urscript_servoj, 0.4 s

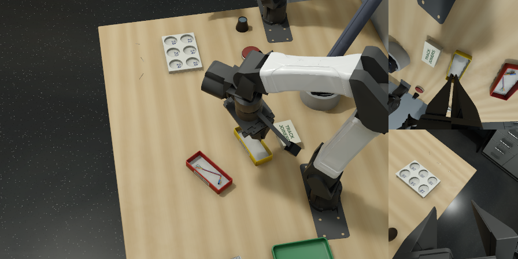R joints -44 -20 138 48 50 84, 312 -345 119, 58 33 -74, 74 -60 31, 75. L joints 34 -17 130 61 69 -28, 184 167 73, -13 -35 -93, 87 41 -27, 7. Camera 420 1035 1223, -6 -62 -78, -99 11 -1
servoj([-0.7711, -0.3542, 2.4113, 0.8354, 0.8694, 1.4597]) # right
rq_move(0) # right
servoj([0.5878, -0.2936, 2.2699, 1.0696, 1.1997, -0.4929]) # left
rq_move(233) # left

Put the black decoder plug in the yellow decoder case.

servoj([0.5894, -0.2962, 2.2855, 1.0533, 1.1926, -0.5015]) # left
rq_move(242) # left
